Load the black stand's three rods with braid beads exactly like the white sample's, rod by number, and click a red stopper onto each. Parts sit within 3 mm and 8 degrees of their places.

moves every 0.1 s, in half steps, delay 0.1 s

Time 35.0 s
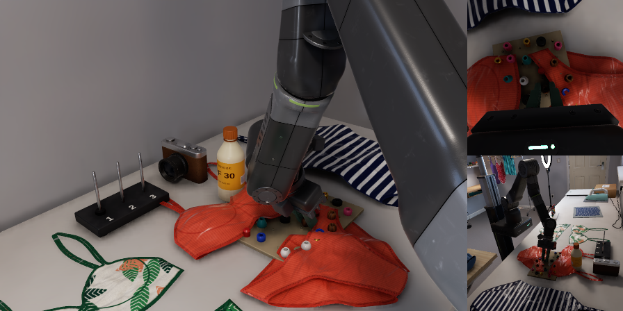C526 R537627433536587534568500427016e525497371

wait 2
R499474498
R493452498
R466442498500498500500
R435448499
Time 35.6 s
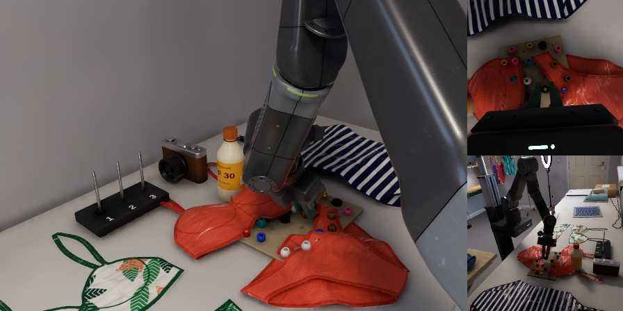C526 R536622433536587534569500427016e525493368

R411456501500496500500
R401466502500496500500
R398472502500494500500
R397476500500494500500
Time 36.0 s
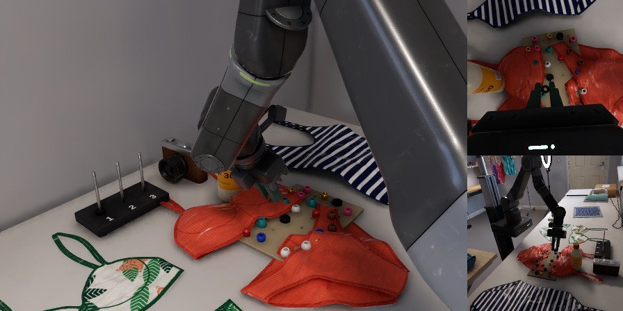C526 R519613434535587535571500429016e517490361

R397476500500494500500
R395476502500494500500
R396474503500494500500
R398476502500496500500
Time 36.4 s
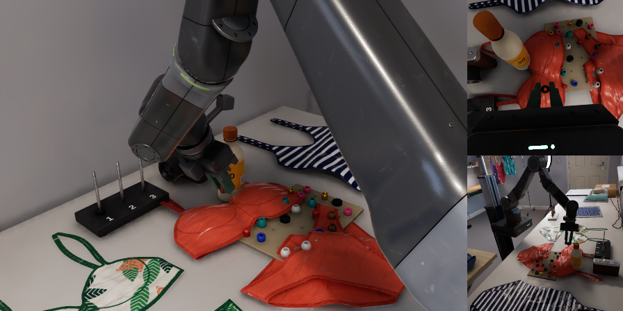C526 R493607434534587537574500433016e506492356

R398476502501496502500
R396476503501494502500
R396474503500494500500
R398474502500494500500
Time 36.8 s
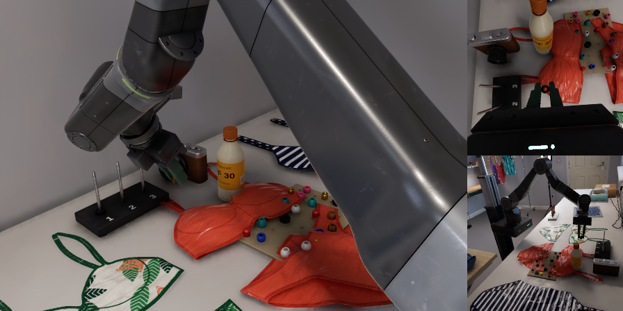C526 R474603435532587538576500435016e497497352

R398476502500494500500
R398478502500494500500
R402480503
R409486503501496502500
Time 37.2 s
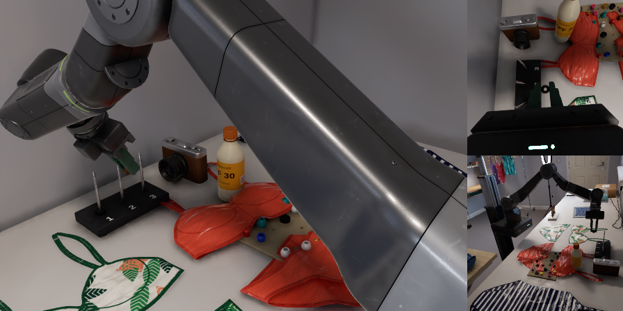C526 R448598436531587539579499439016e486507350

R423492501
R442496500
R460498500500498500500
R476500500
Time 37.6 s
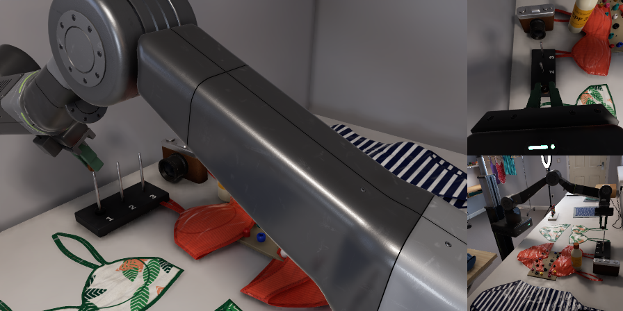C526 R433596436530587540580500440016e478519350

hold
R500498500
hold
hold
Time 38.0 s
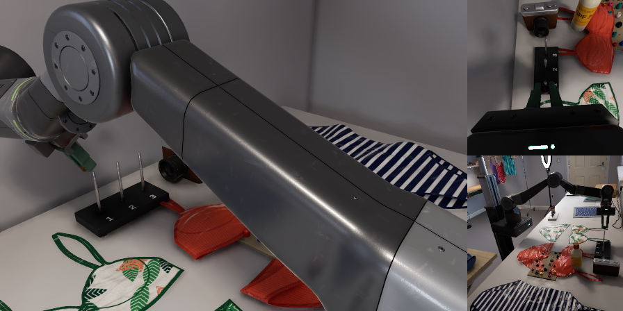C526 R430596436530586540580500440016e476523350

hold
hold
R503498500
R504498502
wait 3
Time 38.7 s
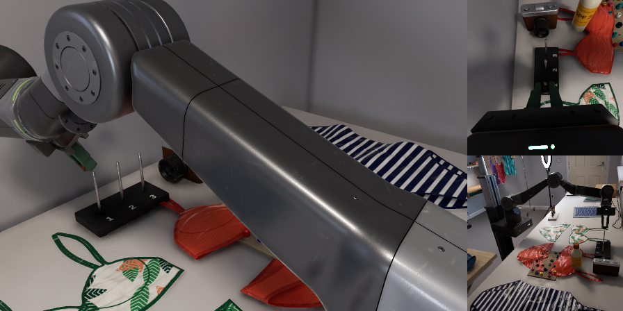C526 R431596437530587540580500440016e476523350

R509500508
R516504515
R515508514
R508508506
R503510500
